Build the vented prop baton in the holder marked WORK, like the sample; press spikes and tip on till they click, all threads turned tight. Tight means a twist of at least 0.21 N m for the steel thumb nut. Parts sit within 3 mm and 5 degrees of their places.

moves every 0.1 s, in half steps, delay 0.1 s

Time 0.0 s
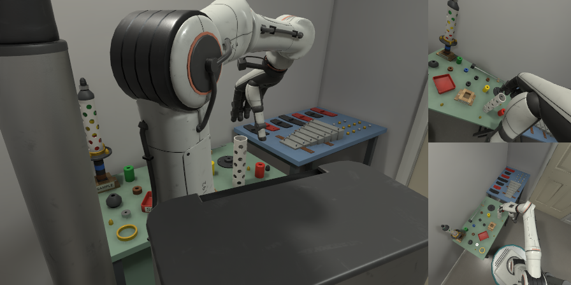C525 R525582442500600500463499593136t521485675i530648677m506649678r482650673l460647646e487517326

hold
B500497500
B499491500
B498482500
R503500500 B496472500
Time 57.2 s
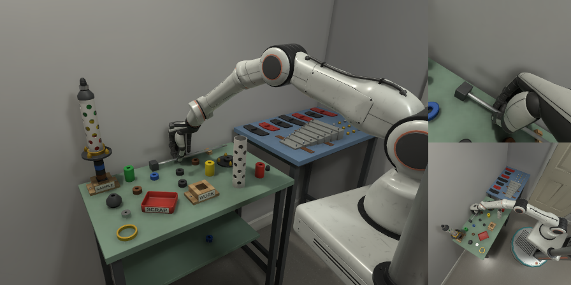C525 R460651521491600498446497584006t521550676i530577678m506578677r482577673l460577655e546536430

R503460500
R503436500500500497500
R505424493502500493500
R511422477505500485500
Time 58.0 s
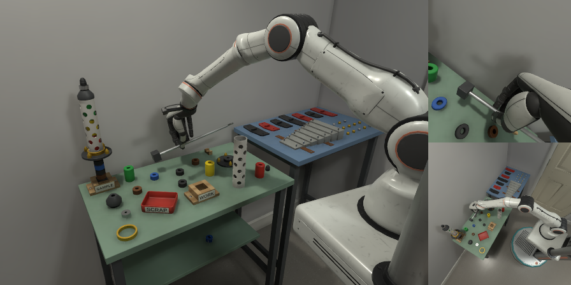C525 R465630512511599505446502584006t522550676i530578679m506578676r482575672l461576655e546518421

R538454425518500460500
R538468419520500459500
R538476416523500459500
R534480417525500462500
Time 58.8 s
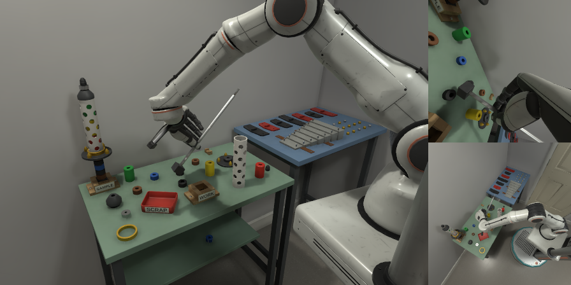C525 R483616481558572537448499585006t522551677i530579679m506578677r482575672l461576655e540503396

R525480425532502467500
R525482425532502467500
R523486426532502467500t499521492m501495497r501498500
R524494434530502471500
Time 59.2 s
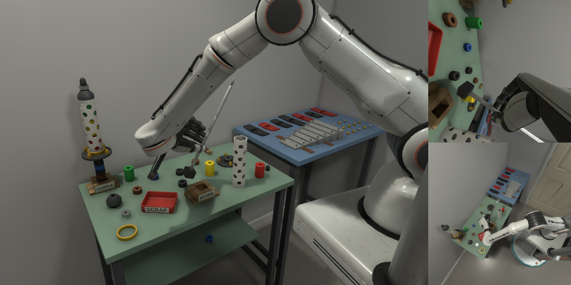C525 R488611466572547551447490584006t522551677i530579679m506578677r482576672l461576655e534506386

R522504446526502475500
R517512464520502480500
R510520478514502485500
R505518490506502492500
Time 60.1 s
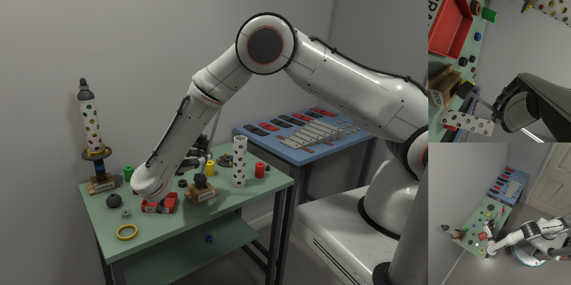C525 R492614456579523557445484582006t522550676i530578679m506578676r483576673l461576655e524518379

hold
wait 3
Rt498521493i499485494r500497499
hold
R504496499
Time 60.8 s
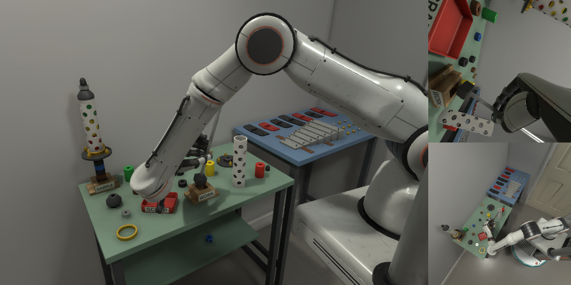C525 R492614456579523557445484582006t522550676i530578679m506577676r482576673l461576655e524518379

hold
R503498500
hold
hold
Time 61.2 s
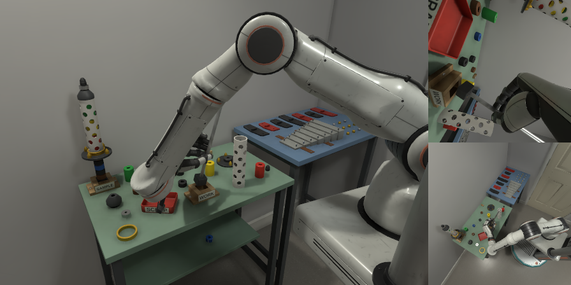C525 R493614456579523557445484582006t522550676i529578679m506577676r482576673l461576655e524518379

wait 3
R503500497496490495500
R503502495492482494500
R503506495493486495500
R503508497
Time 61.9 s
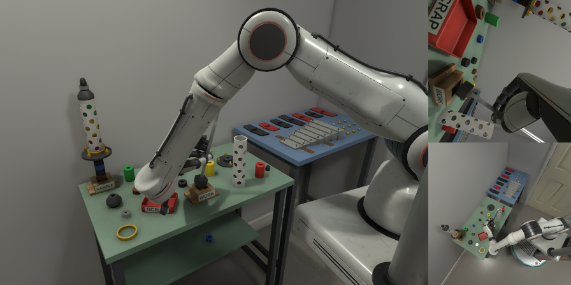C525 R493615456575522562439488579006t522550676i529578679m506577676r482576673l461576655e525515379

R509506498499500498500
R513500497499500496500
R504500499496500490500
R489502502495500483500
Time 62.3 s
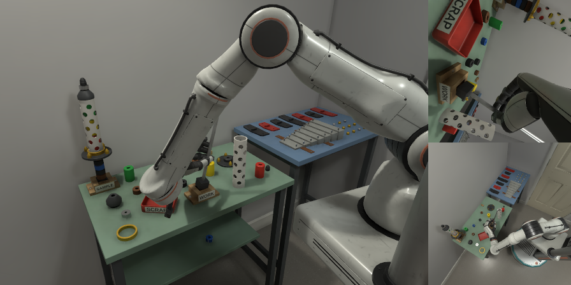C525 R494616455574521563437491577006t522550676i529578679m506577676r482576673l461576655e526515379

R480506504494502478500
R478508506494502478500
R483508505497500484500
R489506502499498493500
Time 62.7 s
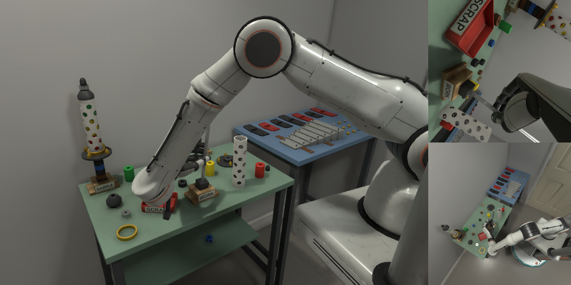C525 R490617456578513562437503578006t522550676i529578679m506577676r482575673l461576655e523520379

R497502500
hold
hold
hold
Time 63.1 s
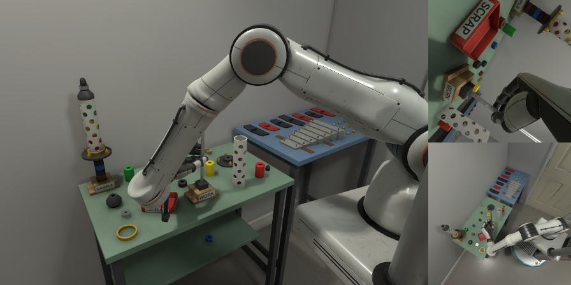C525 R488618456577510562437505577006t522550676i529578679m506577676r482575673l461576655e522522379

R500506500
R497514500499500498500t497521492r500496498
R497516500
R500512500t498516495i500489496m500497499r500497499
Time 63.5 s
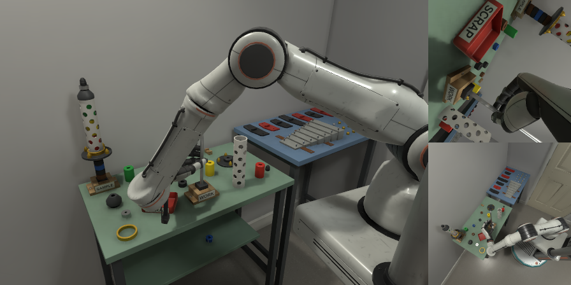C525 R488621457578510562437506577006t521550676i529578679m506577676r482575673l461576655e521524380

R503510500t499506499i500496499m500499500r501500500
R502504499t501500500i500501500m500501500r501501500
R502500499t500499500i499502500m500502500r500502500l500502500
Rt500499500i500502500m500502500r500502500l500503500
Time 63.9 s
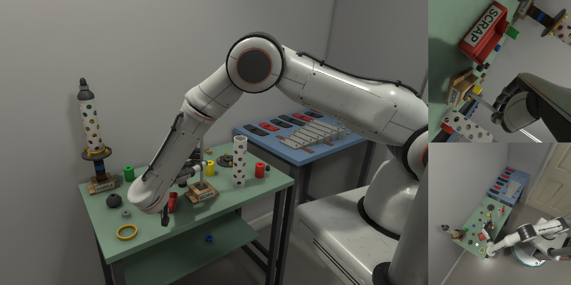C525 R487623457578510562437506577009t522548677i530579679m506578677r483576673l461576655e520526380

Rt500498500i500502500m500503500r500503500l500504500
Rt500495499i500507499m500506500r500507500l500507500
Rt500491500i500513499m500511501r500510499l500512500
Rt500494500i500510499r500511499l500510500
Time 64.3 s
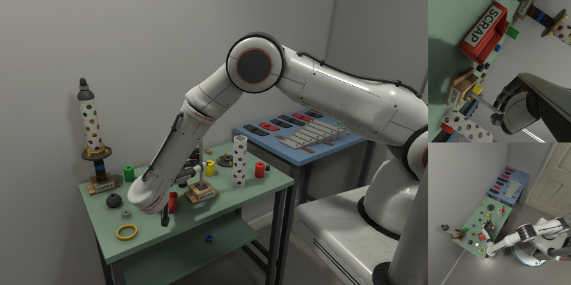C525 R487623457577510562437506577017t522545676i529584678m506583676r482581673l461582655e520526380

Rm500507501r500510500l500511500
hold
hold
R492488491t500499500i500502500m499503500r500503500l500504500
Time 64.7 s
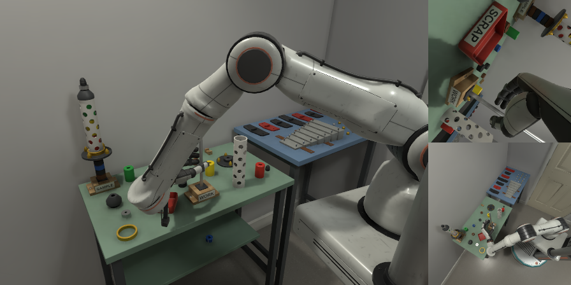C525 R487623457577510562437506577031t522540677i530592678m506592678r482593673l461595655e520526380

R479478482t499496500i500505500m499505500r500505500l500506500
R468470472501500502500
R466468471m500503500
R475474477
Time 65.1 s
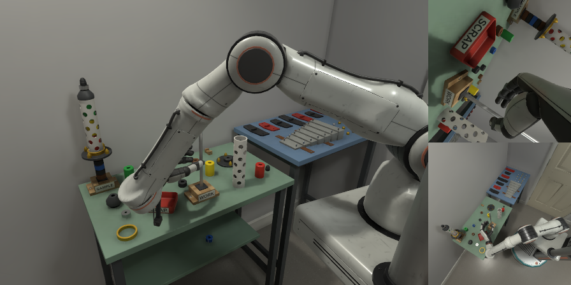C525 R482618452577510563437506577039t521537677i530597678m505597678r482597673l460601655e520525377

R484482485t500499500
R493490492
R500496497
hold
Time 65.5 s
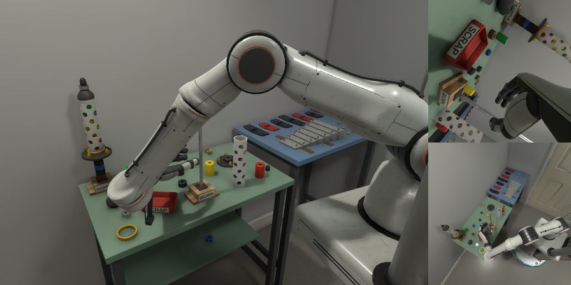C525 R479615449577510562437506577040t521536677i530597678m505597678r482598673l460601655e520525375

hold
hold
Rt500496501i500505502m500497498
Rt500483503i498521504m501480485r500490496l502495499
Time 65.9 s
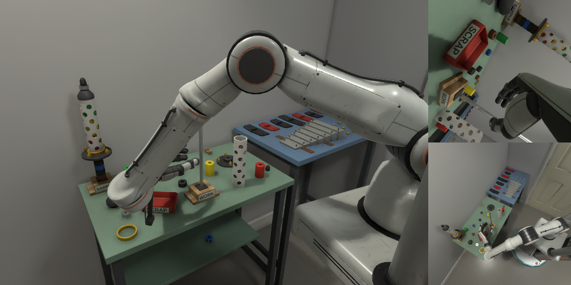C525 R479615449577510562437506577040t521536677i530597678m505597678r482598673l460601655e520525375

Rt500465502i495538502m502466459r502464469l506475489
Rt501458498i493540497m503470441r503461445l510456464
Rt501466496i494530494m502488450r501475435l508461441
Rt500480496m501497474r500492456l504481444
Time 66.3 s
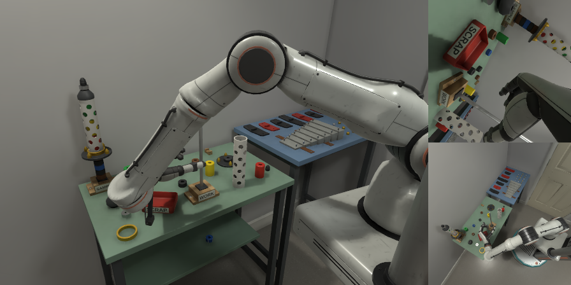C525 R479615449577510562437506577080t521498678i524637680m508562626r484559630l469564632e520525375

Rm500500488r500500477l500498468
Rm500499494r501500491l500501489
Rt500504501i499499500l500501496
R496494511493500504500t500510502i499494501
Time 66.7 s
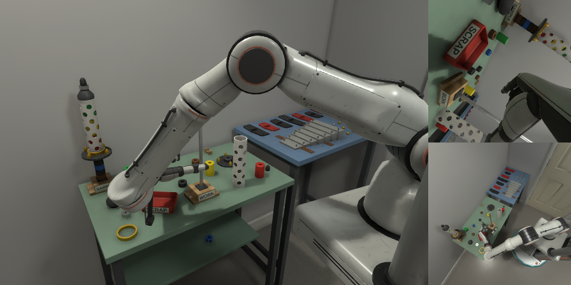C525 R479615449577510562437506577098t521484675i522645677m508562606r485557595l469555587e520525375

R487490527483500507500t500513501i499489500r500500499
R477482552468500515500t500513500i500492499
R464474577453502522500t500510499i500495498
R463470594444504527500t500511500i500494499
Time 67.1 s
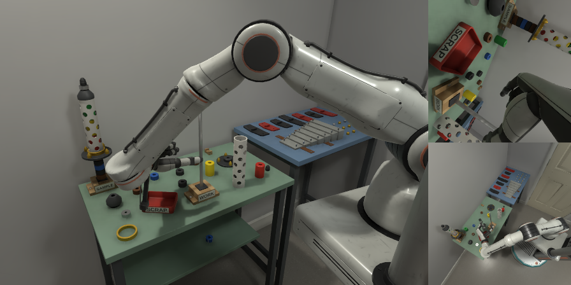C525 R474614457576526559436515576076t521500677i521632678m508562606r486557594l470556585e522521379

R467474598443504532500t500513500i500489500
R481480599445504537500t500513500i500487500
R496486607446506545500t500511500i500487500
R516496606450510546500t500510500i500488500
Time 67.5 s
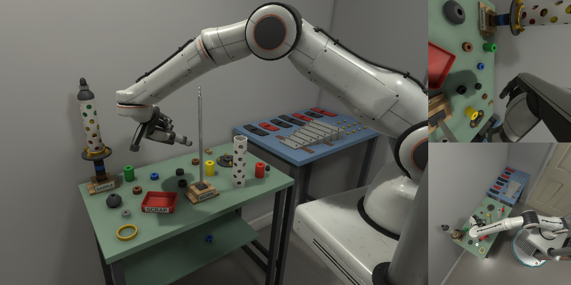C525 R467612478569562537434531569055t521514676i521620678m508562606r486557594l469556585e531514393

R526500605454510548500t500510500i500488500
R533510596459510547500t500509500i500488500
R538518586461508547500t500509500i500490500
R540528574466508546500t500508500i500495500
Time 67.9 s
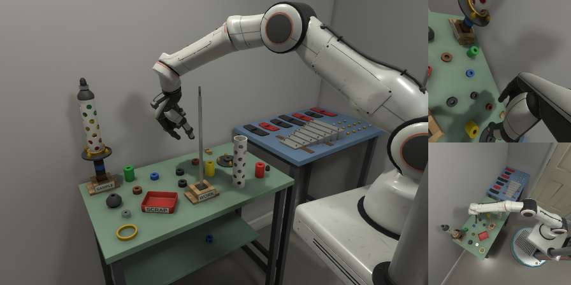C525 R471615497546588507429532563036t521526677i521605678m509562606r486557594l469556585e542513411

R544534562471508546500t500503500i500496500
R545540548476506545500t500503500
R546546540477504544500i500495500m500500499r500500499
R545552533477504544500t501510498i501489498m500500496r500501496l501500497
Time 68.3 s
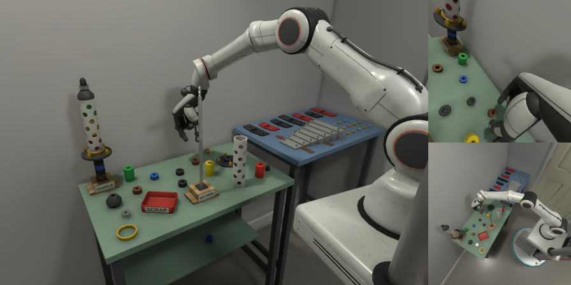C525 R477623509516598486423521560029t521531677i521601678m509562606r486557594l469556585e553515424

R542554527479504543500t500502500i500497500m500501500r500501500l501500500
R541562525479504543500t500499500i499502500m500500501r500500501
R534568524480504541500i499506501m500500503l500500502
R523562517485504534500
